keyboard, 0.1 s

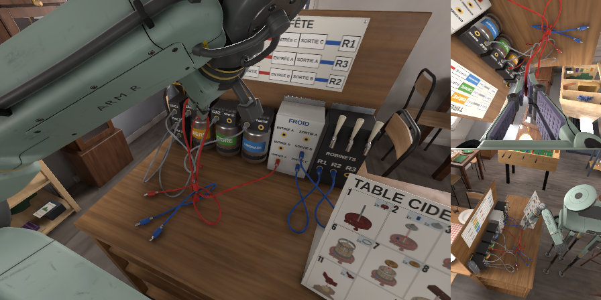R -45 167 346, -26 72 64, -72 30 -63, 5. Base. Camera 564, 0 63 78, 100 0 0

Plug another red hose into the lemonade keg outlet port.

> d3 r19 w1 i2 e3 j3 x5
